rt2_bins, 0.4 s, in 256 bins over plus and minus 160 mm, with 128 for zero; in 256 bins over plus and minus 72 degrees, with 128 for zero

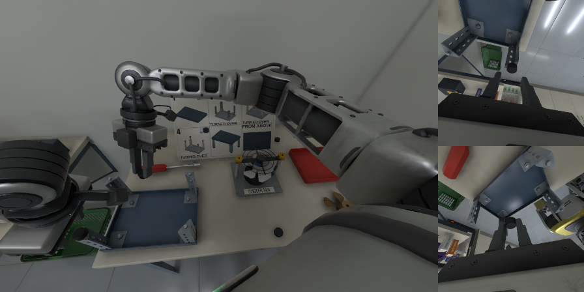R 388 46 193, -29 31 -91, -74 -68 0, 22. L 322 201 169, 16 39 -91, -93 37 0, 42. Base. Head -26 46. Camera 113 -35 498, 63 -30 -72, -44 -90 0

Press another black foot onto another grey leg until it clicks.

0 166 185 124 128 128 123 255 128 128 128 128 128 128 158 128 128 128 128 128
